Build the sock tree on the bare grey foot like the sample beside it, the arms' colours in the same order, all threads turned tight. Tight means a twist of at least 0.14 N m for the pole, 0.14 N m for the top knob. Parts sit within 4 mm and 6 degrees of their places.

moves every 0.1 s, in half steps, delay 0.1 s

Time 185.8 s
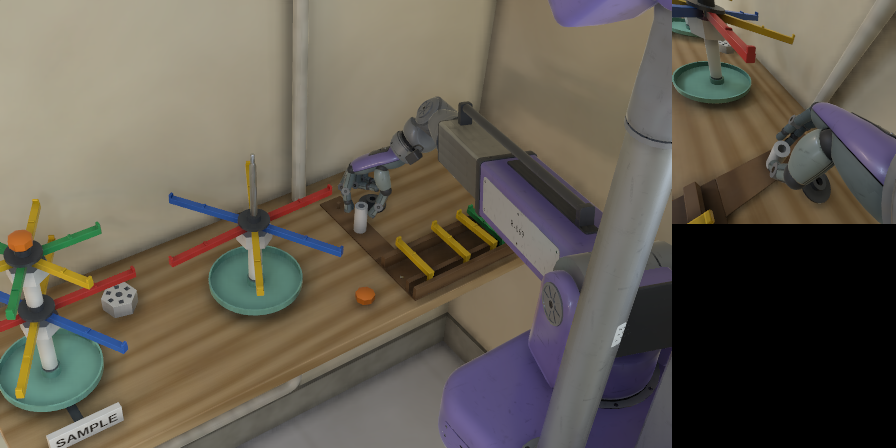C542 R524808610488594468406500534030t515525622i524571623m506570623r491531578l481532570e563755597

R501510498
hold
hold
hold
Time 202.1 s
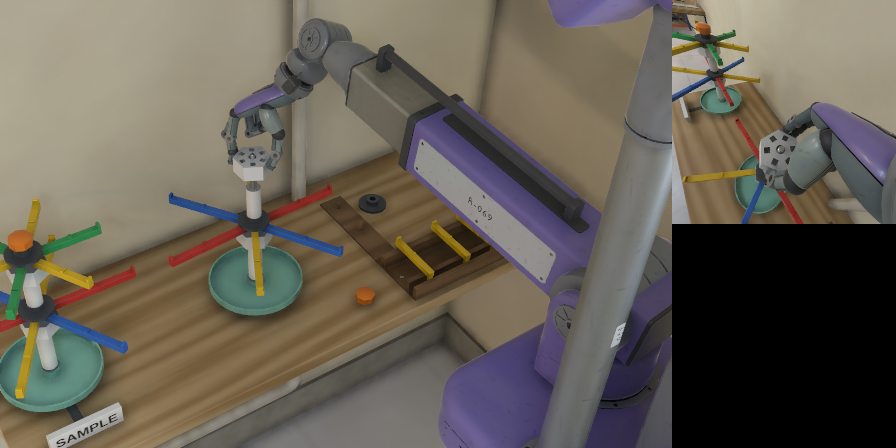C542 R475750570497593464408512537050t515514622i524579623m506579623r492529564l483531557e520703562

R502530501
R503516499
R503506499
hold
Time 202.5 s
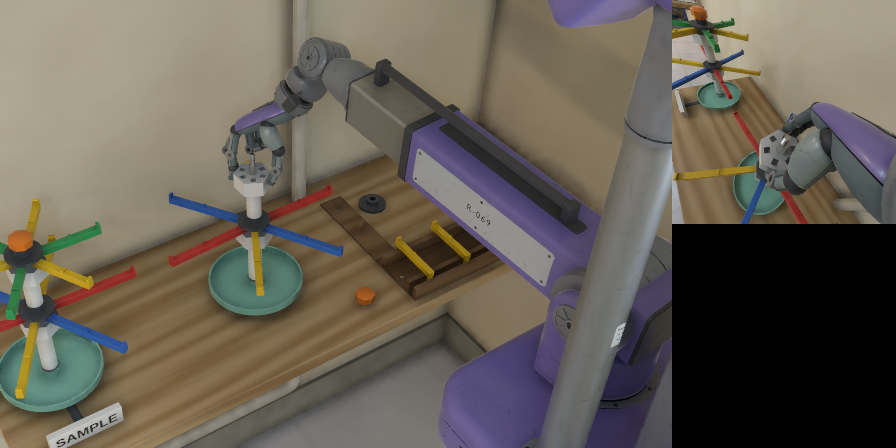C542 R475757571497593464408512537050t515514622i524579623m506579623r492529564l483531557e520709562

hold
hold
R503498499498500499500t501511499i499493500m500494499r500500499
R503498499497500501500t501500500i500499500m500499500r500501500l499500500
Rt500499500i500501500m500501500r499500500l499500500
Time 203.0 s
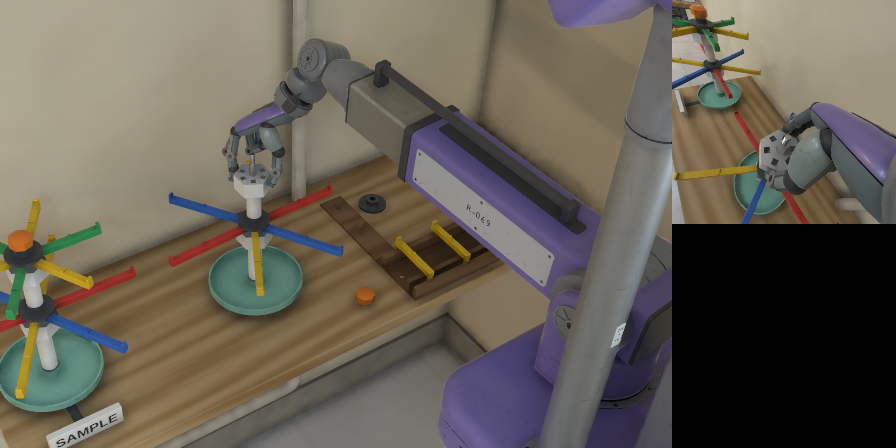C542 R475757570498593463408512537051t515513622i524579623m506579623r492529564l483531557e520710562

Rr499500500l501500500
Rt500499500i500501500m500501500r500499500l501500500
R504496502i500501500m500501500
R505484509t500496500i500504500m500505500
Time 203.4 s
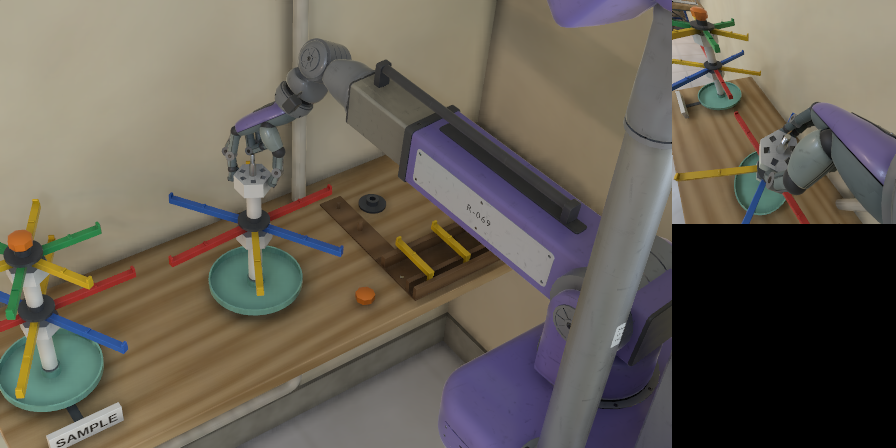C542 R475757570497593463408512537054t515511622i524581623m506581623r492529565l483531556e520710563

R505470518503500499500t500496499m500504500
R505464522t500497500m500504500r500501502l500500502
R505466522t500500499r500500505l500501505
R507478514t500501500i500501500r499502508l500500506
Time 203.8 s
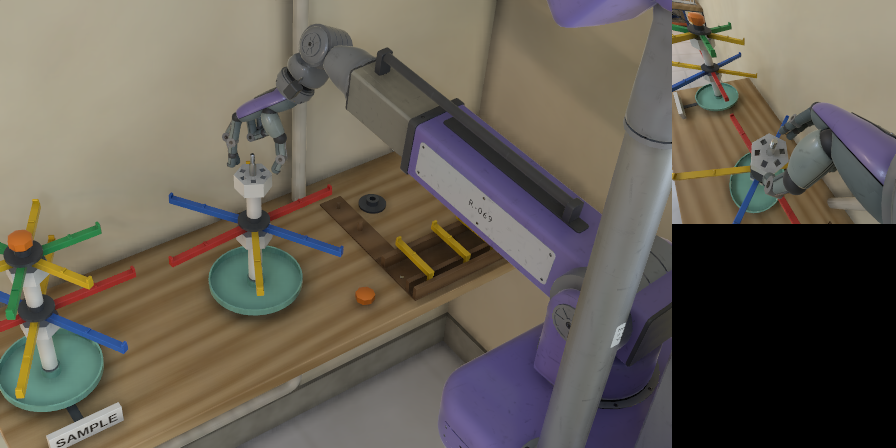C542 R476751574498593464408512537062t515508622i524584623m506585623r492529566l483531557e520706565

R505490504r499501506l500501509
Rl500500505
Ri500501500r500501503
R507498503t500501500m500498500r500501505l500501506
